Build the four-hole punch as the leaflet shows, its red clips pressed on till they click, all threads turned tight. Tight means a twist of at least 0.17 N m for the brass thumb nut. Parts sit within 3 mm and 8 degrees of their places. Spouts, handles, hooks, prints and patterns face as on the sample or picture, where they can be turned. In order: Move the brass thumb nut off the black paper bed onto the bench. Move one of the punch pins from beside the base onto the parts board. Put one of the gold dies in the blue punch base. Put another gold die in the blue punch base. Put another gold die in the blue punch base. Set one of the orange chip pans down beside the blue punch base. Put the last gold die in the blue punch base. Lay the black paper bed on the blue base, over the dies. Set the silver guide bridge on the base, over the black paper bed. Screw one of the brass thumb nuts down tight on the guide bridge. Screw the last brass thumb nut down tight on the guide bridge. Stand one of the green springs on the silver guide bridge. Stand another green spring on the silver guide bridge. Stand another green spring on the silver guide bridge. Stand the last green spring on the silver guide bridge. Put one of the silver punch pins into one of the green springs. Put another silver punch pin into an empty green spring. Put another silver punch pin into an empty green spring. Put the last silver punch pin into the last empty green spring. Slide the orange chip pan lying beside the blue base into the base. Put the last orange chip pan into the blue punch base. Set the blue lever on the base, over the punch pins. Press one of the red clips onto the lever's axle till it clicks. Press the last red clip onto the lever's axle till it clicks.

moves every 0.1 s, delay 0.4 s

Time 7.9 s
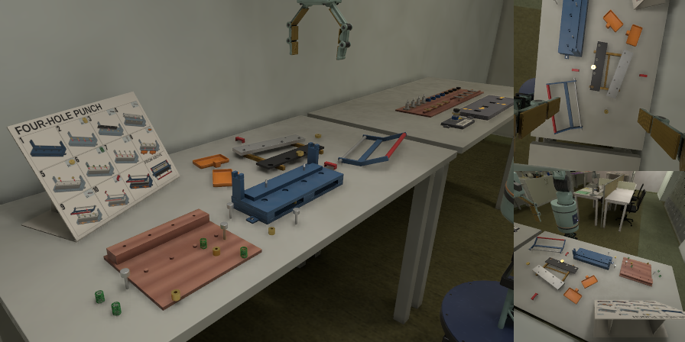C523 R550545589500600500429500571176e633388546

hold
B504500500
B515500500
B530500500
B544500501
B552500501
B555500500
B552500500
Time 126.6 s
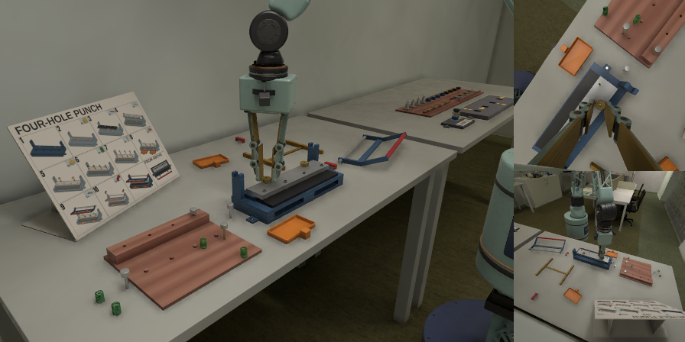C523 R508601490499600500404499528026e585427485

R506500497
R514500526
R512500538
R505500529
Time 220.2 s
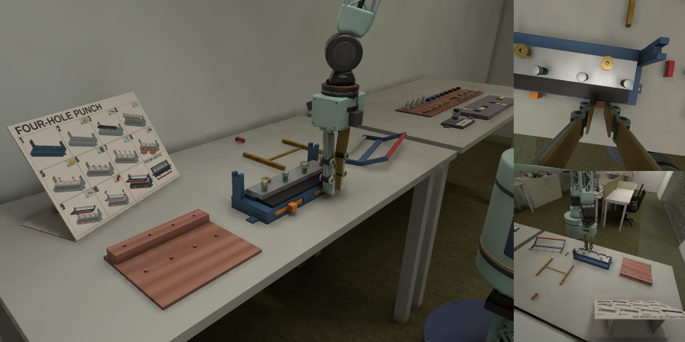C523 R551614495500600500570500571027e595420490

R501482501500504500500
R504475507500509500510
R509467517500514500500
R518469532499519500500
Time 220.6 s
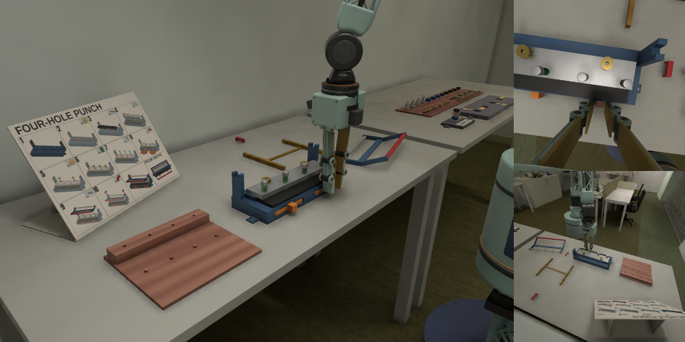C523 R551612495500600500571500571027e598418489

R527482547499522499500
R531496556500523499500
R533503559501524499500
R534507560502524499500
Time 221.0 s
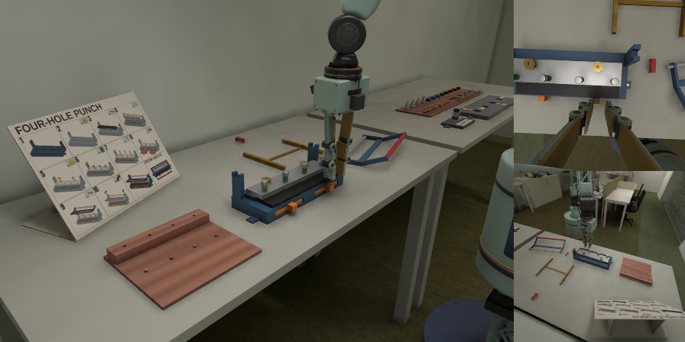C523 R554600500499600500581501559037e611410492

R534509560502525498500
R534508559502524498500
R534508560502524498500
R534509560502524498500
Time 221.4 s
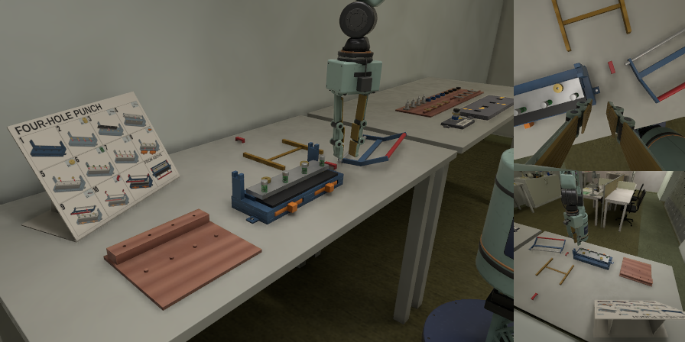C523 R567598523498600498596502528037e619409507

R534509560503524498500
R534509558503524498500
R533510557503523498500
R527512548502520498500
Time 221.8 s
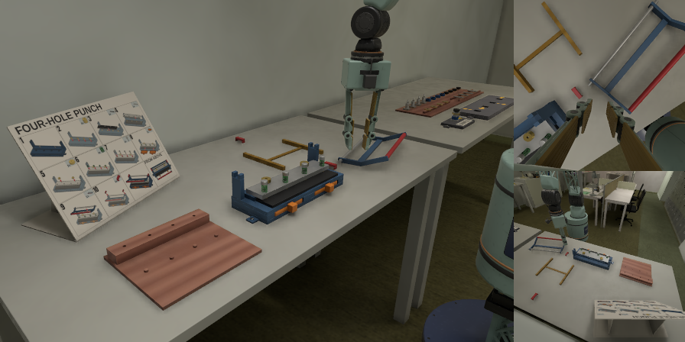C523 R581601548498600497600502493037e625410524

R520512534502515498500
R512512519503509498500
R505512508
R501509502
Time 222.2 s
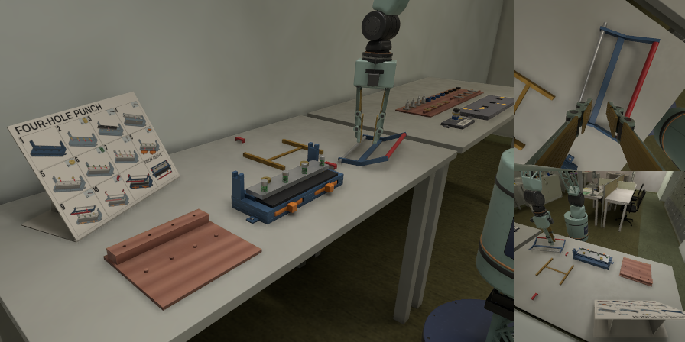C523 R595605572498600498592501460037e631414540

hold
R500501500501500499500
hold
R500501500
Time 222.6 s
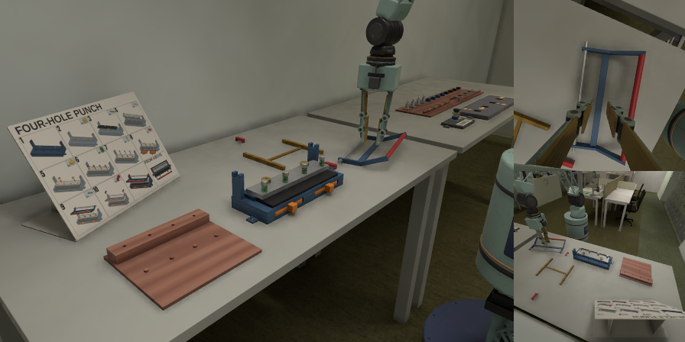C523 R599610579499600499586500450037e630417545

R500502500
R500506500
R500510500
R500514500
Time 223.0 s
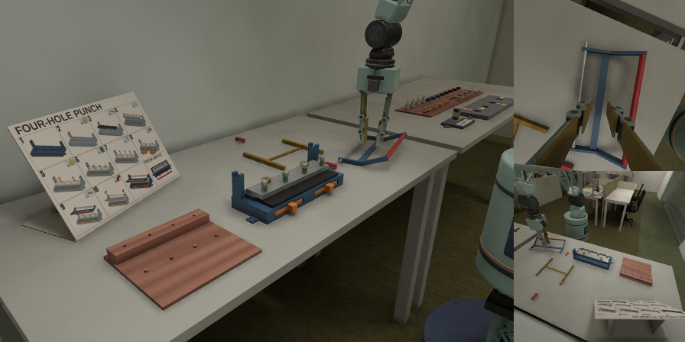C523 R599610579500600500586500450037e630417545

R500513500
R501511500
R501507500
R500503500
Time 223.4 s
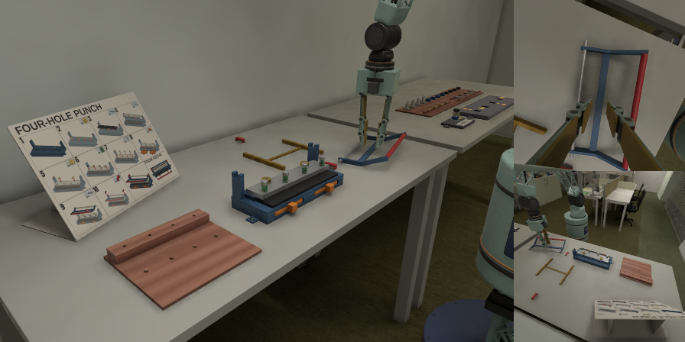C523 R599613579500600500586500450037e627420548

hold
R500501500500500500473
hold
hold
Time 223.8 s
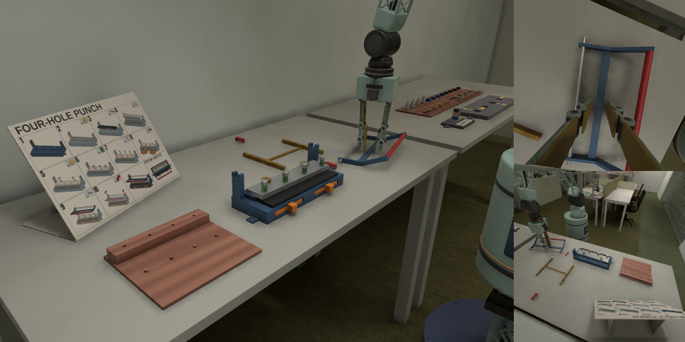C523 R599617579500600500586500450037e625422550

hold
R500500500
hold
hold
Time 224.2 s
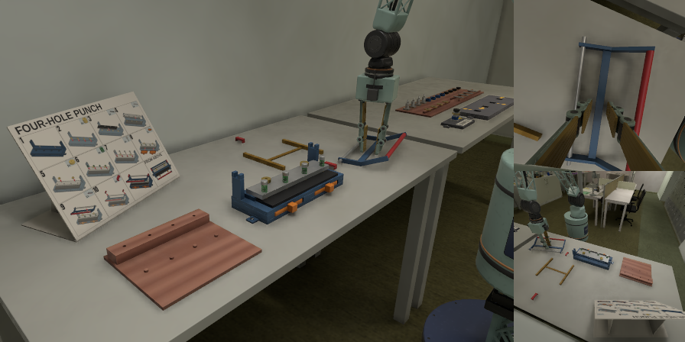C523 R599617579500600500587500450031e625422550

hold
hold
hold
R500494500
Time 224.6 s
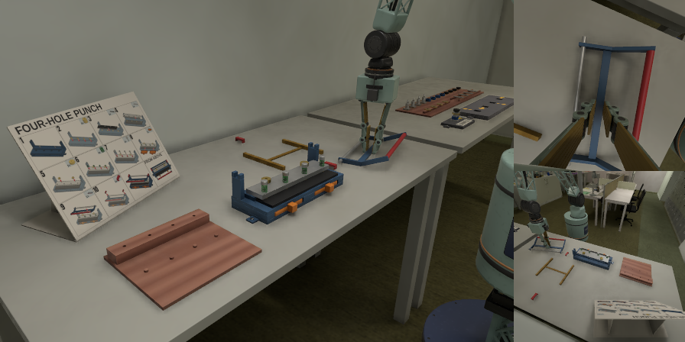C523 R599618579500600500586500450018e625422550

R500488500
R500482500
R499477500500501500500
R497464496500502500500
R493451492500503500500
